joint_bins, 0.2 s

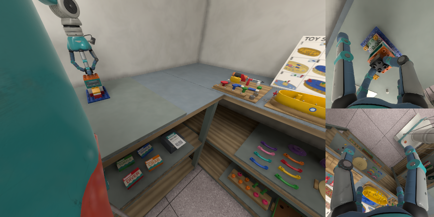R joints 72 73 -47 99 -83 107 133, 455 -361 299, 0 0 -100, 1 100 0, 126, tips 0 -73 123, 72 0 123, 0 72 123, -72 0 123. L joints 59 126 -101 97 -63 54 -33, 183 700 141, 0 1 -100, 100 -9 0, 25, tips 0 19 122, 84 0 118, 0 -19 122, -77 0 122. Torso joints 464. Base. Head 52 34. Camera 131 69 275, 51 65 -57, 78 -62 0

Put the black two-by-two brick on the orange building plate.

128 128 128 128 128 128 128 255 128 128 128 128 128 128 128 128 128 128 128 128 127 126 126 126 129 126 127 20 128 128 128 128 128 128 128 128 128 128 128 128 128 128 128 128 128 128
